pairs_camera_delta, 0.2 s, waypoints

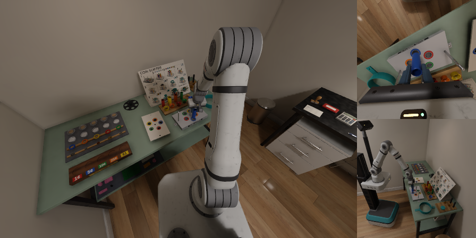R 115 -60 850, -4 47 88, -99 13 -11, 27. Base. Camera 748, 0 -64 -77

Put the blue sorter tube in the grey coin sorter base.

position x=+0 y=+12 z=+11 rotation rx=+0.1 ry=-0.3 rz=-0.4 grip=-4
